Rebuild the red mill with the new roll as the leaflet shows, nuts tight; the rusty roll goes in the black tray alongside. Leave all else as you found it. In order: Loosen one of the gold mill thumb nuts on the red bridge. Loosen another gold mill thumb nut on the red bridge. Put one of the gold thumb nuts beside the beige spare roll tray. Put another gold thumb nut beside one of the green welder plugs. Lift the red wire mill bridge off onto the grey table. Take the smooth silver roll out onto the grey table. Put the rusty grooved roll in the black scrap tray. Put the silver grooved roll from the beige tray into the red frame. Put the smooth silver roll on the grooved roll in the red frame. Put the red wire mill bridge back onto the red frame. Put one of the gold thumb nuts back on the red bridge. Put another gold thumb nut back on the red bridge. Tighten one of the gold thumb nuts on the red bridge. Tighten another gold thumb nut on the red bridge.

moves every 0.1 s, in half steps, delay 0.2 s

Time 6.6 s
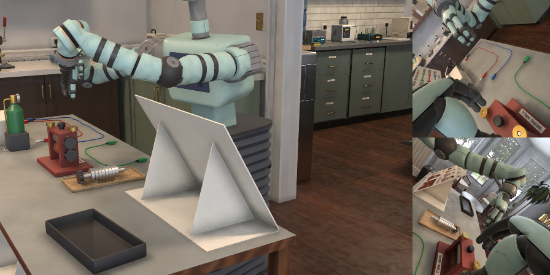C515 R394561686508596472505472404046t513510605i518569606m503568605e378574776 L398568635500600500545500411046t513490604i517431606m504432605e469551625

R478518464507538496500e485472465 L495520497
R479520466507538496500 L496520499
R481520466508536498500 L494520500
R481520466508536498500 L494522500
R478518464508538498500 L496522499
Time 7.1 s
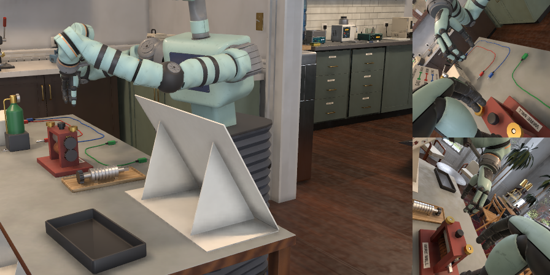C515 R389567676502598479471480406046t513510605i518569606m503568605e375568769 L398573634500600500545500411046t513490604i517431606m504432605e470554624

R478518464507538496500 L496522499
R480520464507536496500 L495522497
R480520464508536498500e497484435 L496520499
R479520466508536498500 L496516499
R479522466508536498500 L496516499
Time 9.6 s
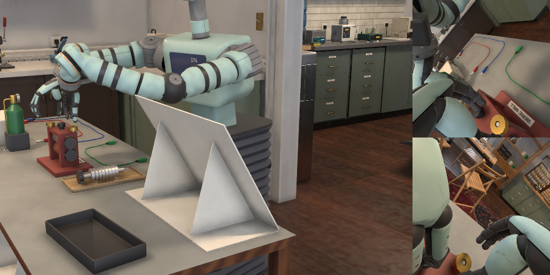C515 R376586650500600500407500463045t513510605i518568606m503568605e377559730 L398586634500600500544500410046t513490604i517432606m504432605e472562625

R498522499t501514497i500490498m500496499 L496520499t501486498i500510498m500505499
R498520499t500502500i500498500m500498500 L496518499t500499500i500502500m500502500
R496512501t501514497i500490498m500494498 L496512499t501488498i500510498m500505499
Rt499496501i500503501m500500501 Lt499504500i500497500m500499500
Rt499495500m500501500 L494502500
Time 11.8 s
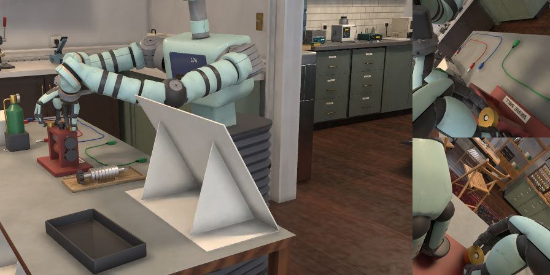C515 R376593650500600500409500459024t513520605i518557606m503556606e377563732 L398593634499600500546500411023t512479605i517443606m503444606e472566625

R496502499499394498500t502528489i499482493m500492496e496530549 L496500501500396500500t504473489i499518493m500507497
R496500499498392499500 L495500503501394502500t505473489i499519493m500507497e551536472
R496500499498392501500i499481493m501492497 L495500503501392502500m501506498
R496500499498392499500i499480493 L492500502502392499500t507472489
R496500499499392498500e508506469 L492500502502392499500e491500506
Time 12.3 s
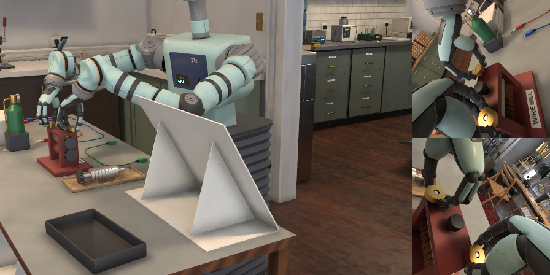C515 R376593650500600501461501408020t513523604i518556605m503554604e375569743 L398593634500600499594499467019t510477604i519445605m503447604e484576618

R495500497500390500500 L493500504500392500500
R496500499498390501500 L492500502498392501500
R498500499500392500500 L492500502499392498500t511472489
R498500499500392500500 L490500503499390498500e446466545
R498500499500400500500 L490500503498400499500t513471488m500506498e449430528
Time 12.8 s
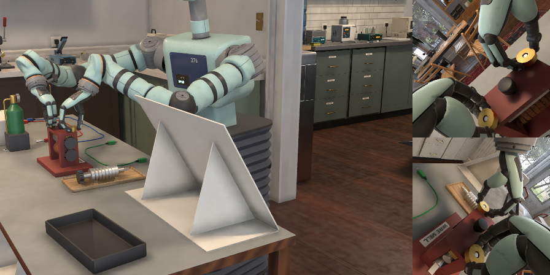C515 R376593650500600500567500426020t512523604i517556605m504554604e378570734 L398593634500600501571499571018t507477604i520446605m504447604e479575622

R498500499501436502500 L490498501496438499500e472442511
L489498499498476499500
Lt515471488
hold
R496502499500500500500 L494502500500500500500
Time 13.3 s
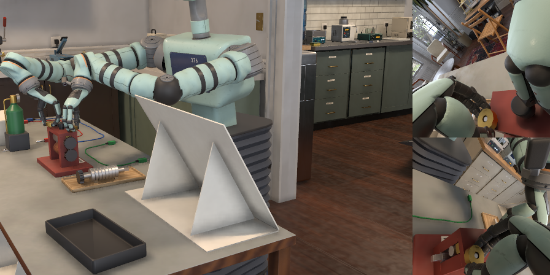C515 R376593650500600499597500475020t512522604i517555605m504553604e384561716 L398593634499600500519500598018t507477604i520446605m504446604e468564630

hold
hold
Lt513471487i497518493m500505498
Rt503524491i500484494m500495498 Lt512475490i497516494
R494500500502506499500t501510497i500493498m500498499 L487500499499506498500t505489497i499507498m500502499
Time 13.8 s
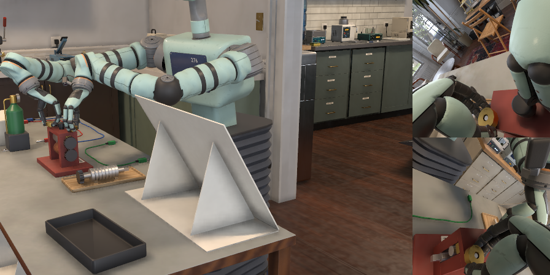C515 R376593650500600499597499476020t512522604i517555605m504553604e384561716 L398593634499600500519500598019t511477604i520445605m504447604e469565630

R494500502502514501500t500499500i499500500m500501500 L485500500499514496500t498500500i501500500m500499500e509496485
R494500502502546501500t500499500i499501500 L488500501501546496500t498500500i501499500m501498500e528508466
R492500502502584501500t500499500i499502500m500502500 L490500503501584498500t500501500i501498500m501498500e552526445
R492500502500604500500t501499500i500502500m500502500 L494500502500604500500t501501500i501498500m500498500e566530437
R494502502498608501500t500496500i500503500m500504500 L498502499500610500500t501503499i501495500m500497500
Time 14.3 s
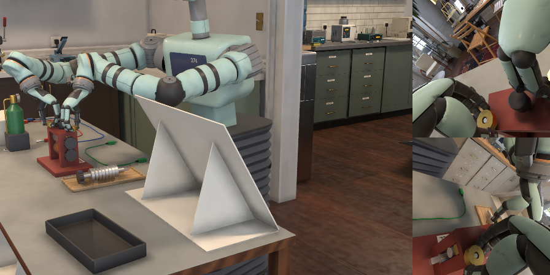C515 R376593650500600501588501452024t512520604i517558606m503555605e381563721 L397593634500600501543499590024t510481605i519444605m503445605e470565627

R496502501498608501500t501497500i500503500m500505500 L498502499500610500500t501504499i500496500m500495500
R496504501498610499500i500503499e488504557 L497502497500608500500t501502499i499497500
R496502501498608499500i500500499 L497502497502608499500t501500500i498499500
R496502501498608499500i500499500 L497502497502610499500
R498502501500608500500 L497500497502610499500
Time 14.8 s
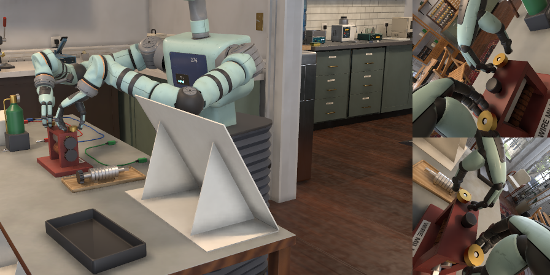C515 R376593650500600501505501400032t513517604i517562605m503561605e376569742 L397593635500600499599500511032t512484604i519439605m504439605e484571616

R498502501500608500500 L497500497502608499500
R496500501500608500500t500501500 L495500497502608499500
R496500501501606502500 L496500499500606500500
R496500501501572502500e512480441 L496500501501572502500m500500501
R496498501501528502500 L494500502500528500500
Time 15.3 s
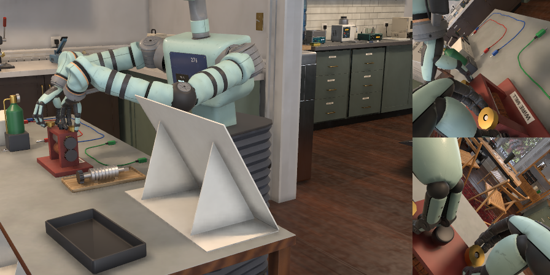C515 R376593650501600500417501444031t513517604i517561605m503561605e375563738 L398593634500600500561500421031t512483604i518439605m504439605e479568619

hold
hold
hold
L496502499
Rt500504500i500495500m500496500 Lt501496501i500503501m500505500
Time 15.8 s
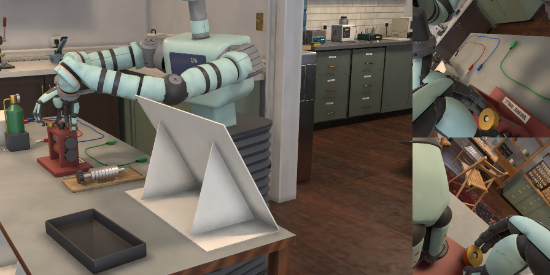C515 R376592650500600500407500463031t513518604i517561605m503561605e376561731 L398593634500600500542500409032t512483604i518439605m504439606e472563624

R498504499500498500500 L498502499500498500500i500504501m500506500
R498502499500494500500t500504500i500495500m500496500 L498500499500494500500t501495500i500505500
R498502499500492500500t500501500i500498499m500501500 L496500499499492498500t500497499i500503499m500502499
R496502499500476500500t501510498i500493498m500498499 L494502500499476498500t501490498i500507498m500504499
R496502499499436498500t502518495i500487496m500496499 L494502500500438500500t502482495i499512497m500506498e552540462
R496502501501406498500t502522493i500485495m500494498 L496500499500406500500t502481495i499512497
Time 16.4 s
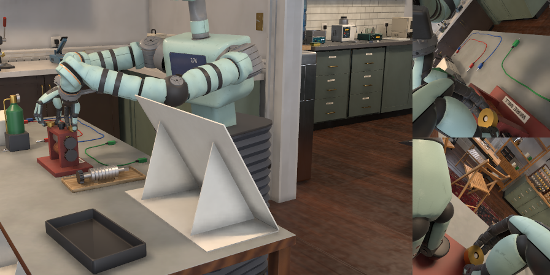C515 R376592650500600500409500458025t513520604i517557605m503558605e376561732 L398593634500600499547499412024t513480604i518443605m504444605e474564623

R496502501500394500500 L496500499500394500500m500505498
R494502500498392501500t501521493i499484495m500494498 L494502502502392501500t502481494i499513496
R494502500498390499500 L494502502502392501500e528506480
R494502500499390498500 L494502500502392499500t501484496i499510497m500504499
R493502498499392498500 L494502500500392500500t502487497i499508498m500503499
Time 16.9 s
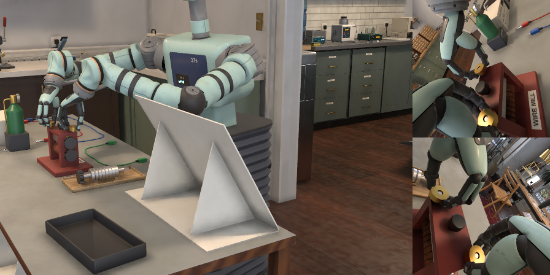C515 R376593650500600501467501406020t513523604i518556605m503555604e375567744 L398593634501600499596499473020t513478604i518444605m503446605e485570614

R493502498499392498500 L492500500500392500500t502490497i499506498m501502499
R495502497500392500500 L492502500500392500500t503492498i500504499m501501499
R495502497500392500500 L493502498499390498500t503494498i500503499
R496502499499390498500 L493500498499390498500t504492498i500504499
R497502497500406500500 L492500500498408499500t504485497i499508498m500504499
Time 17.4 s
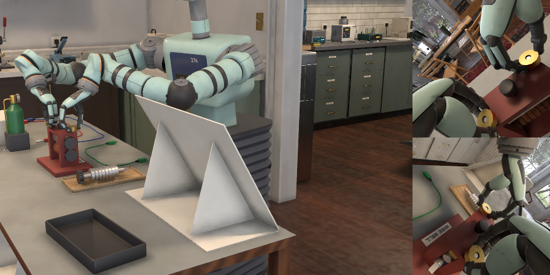C515 R376593650499600500571501429020t514523604i518556605m503554604e377567734 L398593634500600501566499575022t511479604i518444605m504445605e479566618

R497500497501450502500 L494500500498450499500t505478493i499513496m500506498
L494500500t505477493m500507498
R496502499502496499500t499520493m501496499 Lt505477492i499514495m500508497
Rt498516495i500487496m501498499 Lt505478493i499513496
R495502497500500500500t498513496i500488497 Lt505481495i499511497m501507498
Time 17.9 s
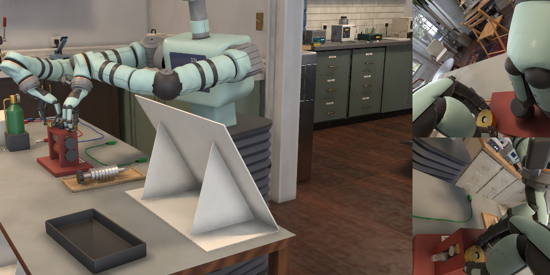C515 R376592650500600500597500475020t514523604i518556605m503554604e383560717 L398593634499600500519500598020t511478604i518445605m503445605e468560628

Lt505484496i500509498m501505499
Rt500516495i499487496m500496499 Lt504487497i500507498m501504499
R496502499500502500500t500510498i499492498m500498500 L494500500499502496500t502492498i500504499m500503499
R496502499500508500500t500502500i500499500m500499500 L494502500499508496500t500498500i499501500m500501500
R496502499502526499500t500499500i500501500m500501500 L494502500501526498500t500501500i499500500m500499500
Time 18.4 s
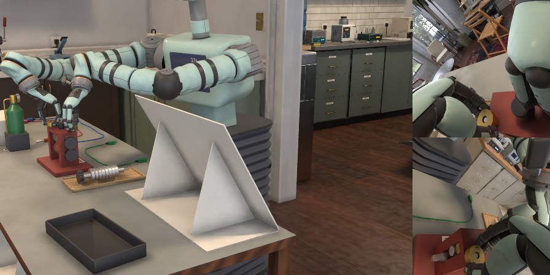C515 R376592650500600500597500475021t513523604i519556605m504555604e383559716 L398592634499600500519500598021t512479605i518445605m503445606e468560628

R496502499502564499500t500499500i500502500m500502500 L494502500501562498500t500501500i500499500m500498500
R494502500500596500500t501498500i500502500m500503500e471544588 L494502500501592498500t500502499i500498499m500498499
R494502502498608501500t501498500i500503500m500503500 L496502501500602500500i500497499m500498499
R496502501498608499500t501497500i500503500 L500500500500604500500t499503500i500495500m500496500
R498502501498608499500 L499502498500604500500t500502500
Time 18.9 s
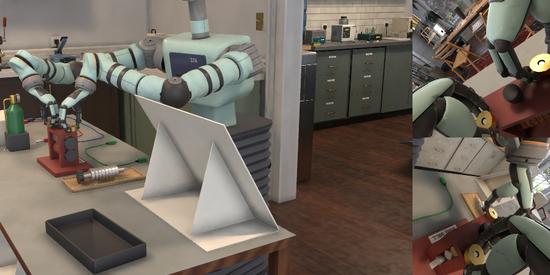C515 R376593650499600502569502428026t513520604i519559606m504558605e378565728 L397592634501600500566499575026t512482604i518443605m503443605e475565622

R498502501498608499500 L497502497502604499500t501501500
R498502501498608499500t500499500i499500500m500501501e493486522 L497502497502604499500
R498502501498606501500 L498502499502604499500t501499500
R496500501498606501500m500501500 L498502499502604499500
R496500501500608500500m500501500 L496502499502604499500
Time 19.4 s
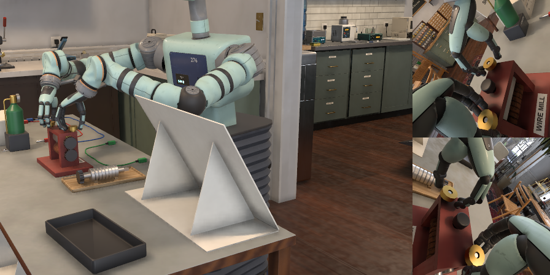C515 R376593650500600501474501403031t513518604i518562606m503560605e374566744 L398592634501600499599499487032t512483604i518439605m503439605e486570614

R498502499500610500500 L495500497502602499500
R496500499501592502500 L496500499502586499500
R496498499501550502500 L496500501501548502500
R496500501
hold
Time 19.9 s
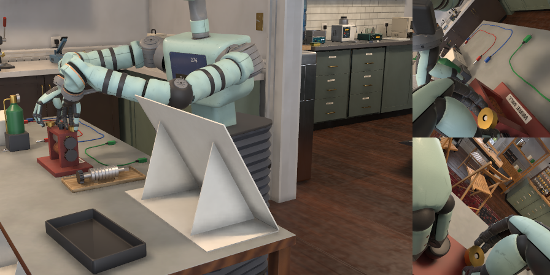C515 R376592650500600499408500461032t513517604i518562606m504561605e376559733 L398593634500600500554500416031t513482604i518439605m503439605e477566620

L494500500499500498500
hold
L496502499
Rt500504500i500494500m500495500 L498502499500498500500t500496500i500505500m500505500
R498502501500498500500t500505500 L496502499500496500500
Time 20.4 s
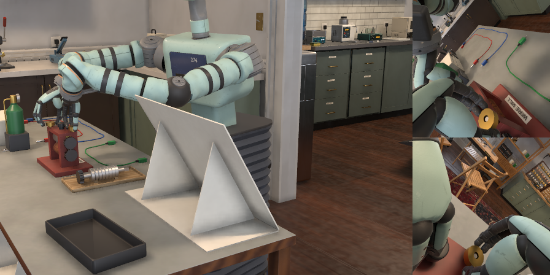C515 R376592650500600500407500463032t513517604i518562606m504561605e376558731 L398592634500600500552500414031t513482604i518439605m503439605e475564622

R498502501500494500500m500495500 L496502499500494500500t500496500i500505500
R496502499502492499500t500502500i500497499m500499500 L496500501500494500500t500499500i500502500m500501500
R496502499501476498500t500509498i499492498m500498499 L496500499499478498500t501490498i500507498m501503499
R498502499499438498500t501517495i499488496m500496498 L496502499499440498500t502481494i500512496m501506497e547532465
R496502501499406498500t501519494i499487496m500495498 L496502499500408500500t502478493i499514495m500507497
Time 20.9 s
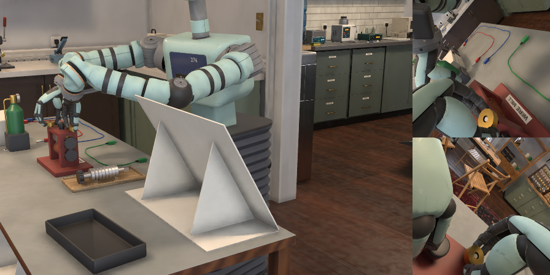C515 R376592650500600500409500460024t513520605i518557606m504556605e376559732 L398592634499600500555500416024t513480604i518443606m503444606e476565621

R496502501500394500500t501520493i500486495m500495498 L496500501501398502500
R496502499498392501500t501520493i500484495 L494500502502398501500t503478493i499514496m500507498
R496502499498390499500 L494502500502398499500e517496487
R496500499499390498500 L494502500502398499500
R495500497499392498500e509510463 L494502500500396500500t503480494i499512496m501505498
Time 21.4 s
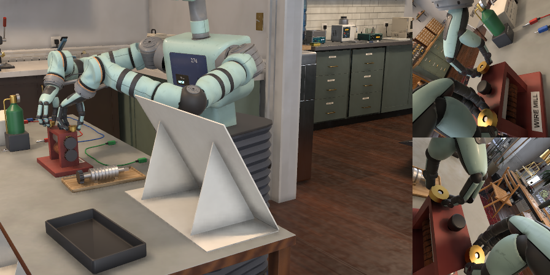C515 R376593650499600501477501403021t513523604i518556605m503555604e374565744 L398593634500600500599500490020t512478604i518445605m503446605e486570613

R495502497499392498500 L494502500500396500500t504484495i499510497m501504499
R496502499500392500500t503518494i499486495 L494500500500396500500t504487497i499507498m500503499
R498502499500392500500t502517495m501496499 L494500500499396498500t505489497i499506498
R498500499500392500500t502516495i498487496m501497499 L494502500499396498500t504490497m500503499
R498500499500408500500 L494500500498412499500t504490498i499505499
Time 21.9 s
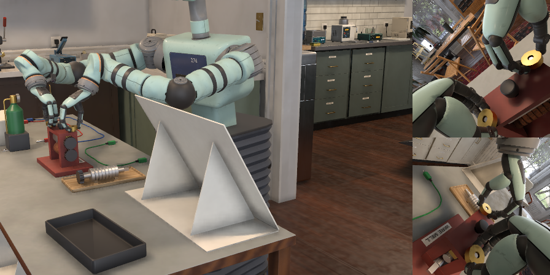C515 R376593650500600500564500423020t513523604i519556605m503555604e377567734 L398592634499600501571500570021t511478604i518445605m504445605e478565618

R498500499501450502500 L494500500497454497500t504487497i499507498
Rt502517495 L494500500499486496500t505480494i499512496m500506498
R496500499502498501500 L494500500499498498500t505477493i499513496
Rt501519494i500486495m500496498 Lt505476492i499514495m501508497
Rt500514496i500489497m500498499 Lt505477493
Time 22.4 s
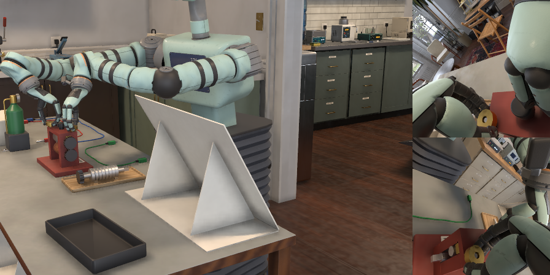C515 R376592650500600499597500475021t514522604i517556605m504555605e383560717 L398592634499600500519500598020t512478604i518445605m503445605e468559628

Rt500513496 L496502499500500500500t505479493i500513496m501507498
hold
hold
hold
R496502499500506500500t500509498i500492498m500499500 L494502500501506496500t503485495i499509497m500505498
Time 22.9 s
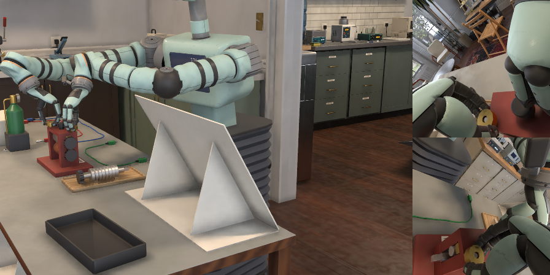C515 R376592650500600500597500475021t514522604i518556605m504555604e383559717 L398592634498600500519501598020t513478604i519445605m503445605e469559628

R496502499500518500500t500503500i500498500 L494502500501518496500t501496499i499503499m500501499
R496502499500552500500t500499500i500501500m500501500 L494502500501554498500t500501500i500499500m500499500
R496502501500588500500t500499500i500501500m500501500 L494502502501590498500t500501500i500499500m500498500
R494502502500604500500t501499500i500502500m500503500 L496502501499606498500t500501500i500498500m500498500
R494502502499608498500t501498500i500502500m500503500 L498502499500608500500t500502500i500498500m500498500
